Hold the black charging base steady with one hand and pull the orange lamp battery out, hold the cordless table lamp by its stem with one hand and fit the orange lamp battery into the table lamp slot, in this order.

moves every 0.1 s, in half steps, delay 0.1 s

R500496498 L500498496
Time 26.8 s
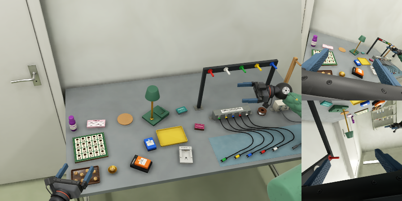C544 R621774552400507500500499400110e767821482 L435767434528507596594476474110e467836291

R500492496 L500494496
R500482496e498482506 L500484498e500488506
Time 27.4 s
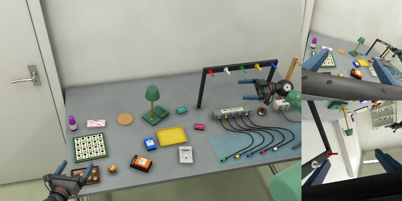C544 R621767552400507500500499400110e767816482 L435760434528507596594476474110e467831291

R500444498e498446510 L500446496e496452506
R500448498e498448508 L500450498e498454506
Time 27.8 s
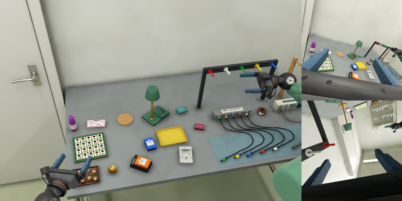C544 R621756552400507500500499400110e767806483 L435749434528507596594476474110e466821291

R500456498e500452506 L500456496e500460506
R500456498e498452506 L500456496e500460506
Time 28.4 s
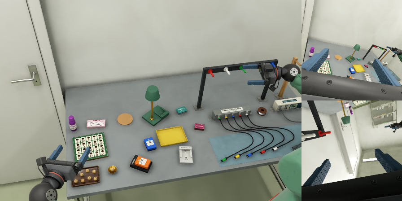C544 R621741552400507500500499400110e767790482 L435735434528507596594476474110e466805291

R500460496e498454504 L502462498e502462506
R500472498e498462502 L500474498e504470504
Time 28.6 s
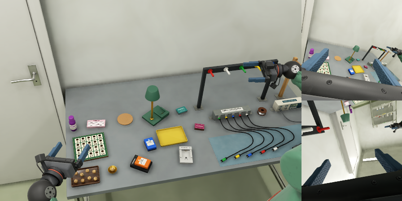C544 R621738552400507500500499400110e767788482 L435731434528507596594476474110e466803291

R500486498
hold
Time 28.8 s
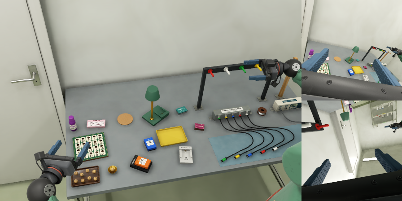C544 R621736553400507500500499400110e767784482 L435730434528507596594476474110e467799291

hold
hold
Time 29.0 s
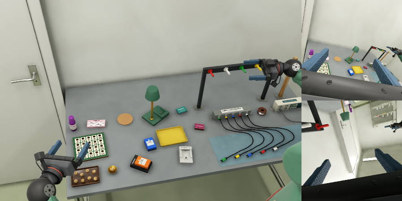C544 R621736553400507500500499400110e767784482 L435730434528507596594476474110e467799291

hold
R492504488510494498463 L504504502492496498478
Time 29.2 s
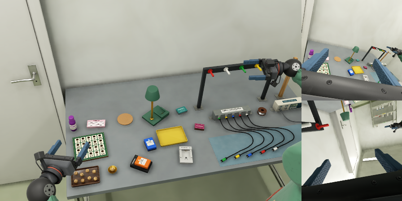C544 R621736553400507500500499400110e767784482 L435730434528507596594476474110e467799291

R480514480518486496500 L510516510484492494500
R466528473526480496500 L518530522478488492500
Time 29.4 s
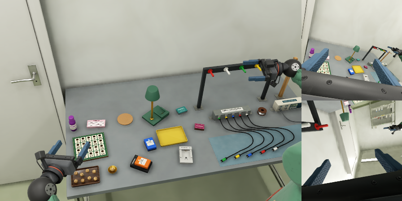C544 R620737551400508498503503400102e766784482 L435731435527511596594474477109e467798290

R457542467530478495500 L521544534472486489500
R451548461530476495500 L525550540470486489500
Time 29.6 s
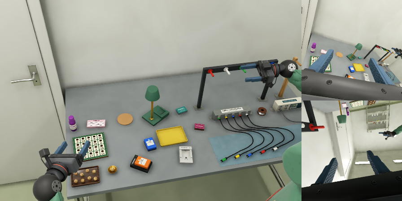C544 R616741549401510491510513401073e764785484 L437735438523518596594469484088e465794288

R449548459530476495500e481480540 L529550539470486489500
R449548461530478493500e481472544 L529550537472486489500
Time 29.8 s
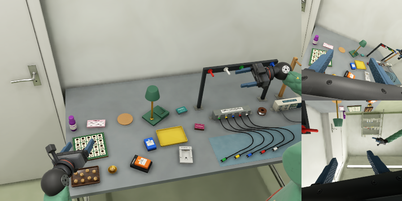C544 R610746545402513484519523405073e762785487 L440740443519527594593464492088e463790287

R447546459532478493500e479468548 L529550539472486489500
R447546457532476495500e475466550 L529550539470486489500
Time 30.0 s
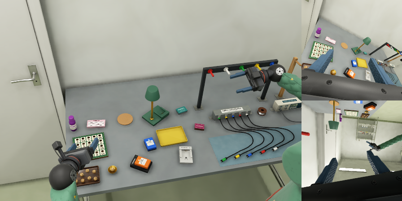C544 R605752541404518478528533410073e761783491 L443746447515536592592460501088e461787288

R447544459530476495500 L527548537470486489500
R445544459532476493500 L531550539470486487500
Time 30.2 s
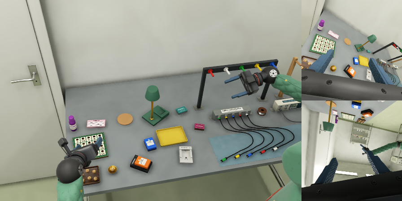C544 R599757537407523471536543417073e758781495 L446751451512546588590457510088e459785292

R447542459530478493500 L529550537472486489500
R449538459530478495500 L529546535472486489500
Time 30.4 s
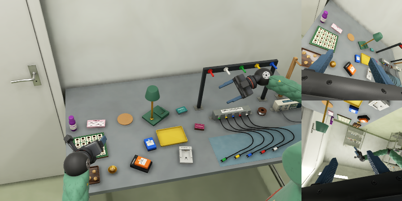C544 R593762533410529467544551426073e756776501 L449757456510554584587454519088e458784297

R449536459530478495500e469406567 L529544533472488489500
R459530465524482494500e473404559 L524536526478490492500
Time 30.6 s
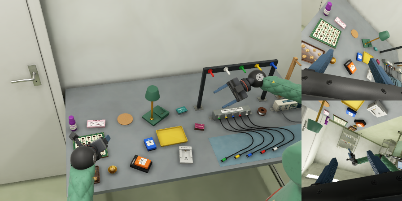C544 R587767529414534463551557436073e753770506 L452762460509562578584453528088e456784302

R470522473520486496500e471444543 L518528520484492494500
R478516476516488498500e467502527 L516524516486492496500
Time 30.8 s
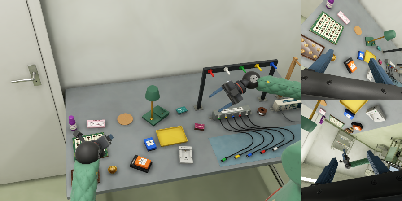C544 R583770526417539460556561444073e750760513 L454766463508567573581453534088e455784308

R476516476516488496500e460546521 L518524516484494496500
R467522471520486496500e438584521 L520528522480492494500
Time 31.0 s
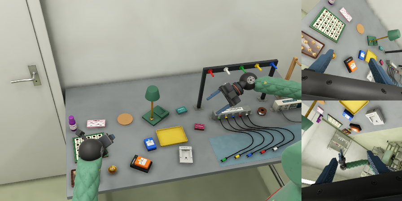C544 R579773523420543459559564452073e746761516 L456770465507572569579454540088e454784314

R457526467524484496500e424602521 L523538528478490492500
R447530463528480495500e411598526 L527544533474488490500
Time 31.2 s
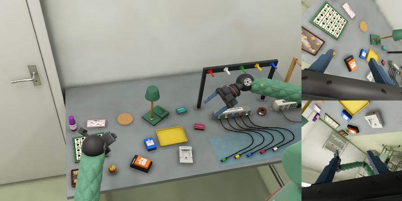C544 R575776520423548458563567461073e739771518 L459774469507577563576455546088e454784319

R445530461530478495500 L527544533474486490500
R443530457530476495500 L531548533472486489500
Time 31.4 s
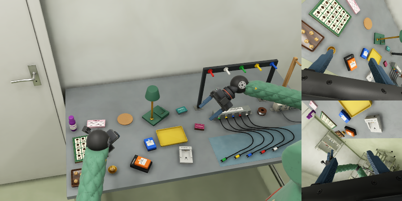C544 R569780517427554457567570474073e730778521 L462779473507583556572457554088e454784326

R445528455530478493500 L531548531470486489500
R443526455532478493500 L533548533470486489500
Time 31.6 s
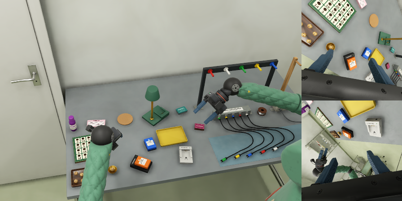C544 R564782514431558457569570484073e726781522 L464783475508587549569459560088e454784330

R441526457532476495500 L531550533472486489500
R441524459530476495500 L531552529472486489500
